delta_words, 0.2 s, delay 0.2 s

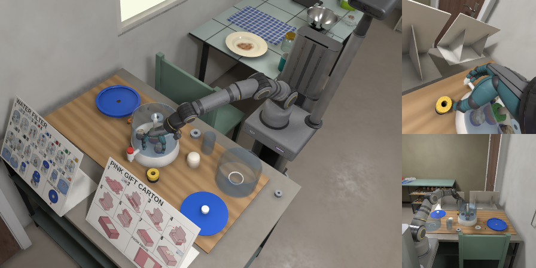R -60 1131 889, -6 95 -29, -97 1 23, 62, tips 13 2 105, 20 76 105, 6 77 106. Base. Camera 1317, 9 75 66, 99 -11 0

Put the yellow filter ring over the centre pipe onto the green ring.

R right 1 down 91 near 21 cw 5 tipleft 1t500500500i500500500m500500500 B500500500
